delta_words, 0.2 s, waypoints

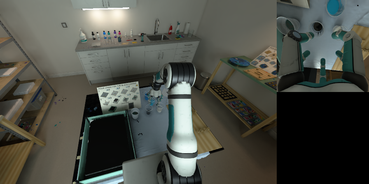R 148 741 651, 0 100 1, 86 1 -51, 87, tips 0 -51 147, 49 -16 147, 30 42 147, -30 42 147, -49 -16 147. Base. Camera 961, 0 70 72, 100 0 0

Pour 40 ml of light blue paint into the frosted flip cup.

done
